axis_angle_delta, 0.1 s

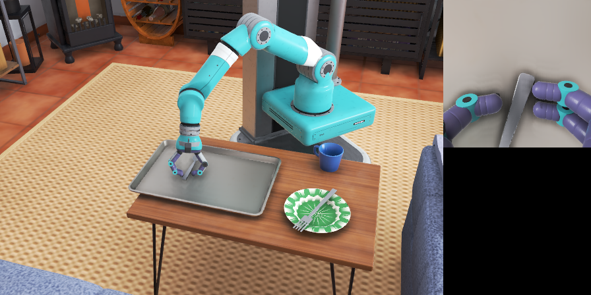R 167 -520 427, 30 -25 -92, -41 -91 12, 24, tips 0 -19 107, 10 18 109, -10 19 108. Camera 1177 -897 1268, -74 36 -57, 45 89 -2

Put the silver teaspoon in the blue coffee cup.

position: 0.0 0.0 -0.4; rotation: 0.81 -0.25 0.53 0.1; gripper: 1.6; thumb: 0.0 0.4 0.1; index: 0.0 -0.5 0.0; middle: 0.0 -0.4 0.1
